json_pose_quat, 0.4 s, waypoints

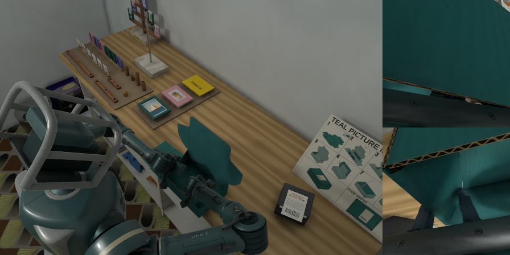R 471 -109 900, 54 2 -84, -4 100 0, 36. L 461 98 876, 57 19 -80, -32 95 0, 3. Base. Camera 11 -520 1941, 44 53 -73, 77 -64 0
{"right": {"position": [0.471, -0.109, 0.900], "rotation": [0.283, -0.018, 0.959, 0.005], "gripper": 0.036}, "left": {"position": [0.461, 0.098, 0.876], "rotation": [0.316, -0.152, 0.935, 0.053], "gripper": 0.003}, "base": [0.000, 0.000, 0.000]}

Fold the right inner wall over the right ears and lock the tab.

{"right": {"position": [0.472, -0.112, 0.876], "rotation": [0.279, -0.017, 0.960, 0.009], "gripper": 0.000}, "left": {"position": [0.462, 0.097, 0.870], "rotation": [0.320, -0.152, 0.934, 0.046], "gripper": 0.004}}
